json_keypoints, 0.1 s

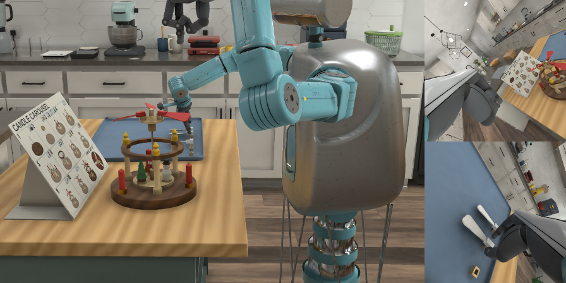R 469 -613 40, -26 -2 -97, 6 -100 0, 13, tips 15 27 124, 15 67 125, 6 44 74. L 421 316 502, 23 -11 -97, -87 42 -25, 0, tips 21 -44 80, 17 -47 124, 6 -43 74. Base. Camera 327 1444 626, 2 -96 -30, -100 -2 0
{"right": {"points": [500.5, -610.9, 156.2, 468.3, -596.2, 40.3, 470.1, -629.5, 40.4], "thumb": [14.8, 26.8, 124.2], "index": [15.2, 66.6, 125.2], "middle": [6.4, 43.7, 74.1]}, "left": {"points": [393.3, 329.7, 618.3, 411.8, 320.0, 499.7, 429.3, 311.7, 504.8], "thumb": [21.1, -44.1, 80.2], "index": [17.4, -46.6, 124.1], "middle": [6.4, -43.5, 74.3]}, "base": [0.0, 0.0, 0.000]}

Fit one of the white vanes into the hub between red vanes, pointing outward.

{"right": {"points": [500.1, -610.2, 147.8, 468.1, -595.6, 31.9, 470.0, -628.8, 31.9], "thumb": [14.9, 26.7, 124.1], "index": [15.1, 66.9, 125.2]}, "left": {"points": [393.2, 329.7, 618.4, 411.7, 320.0, 499.8, 429.2, 311.7, 504.9], "thumb": [21.7, -44.8, 81.1], "index": [16.9, -47.7, 125.1], "middle": [6.6, -43.3, 74.7]}}
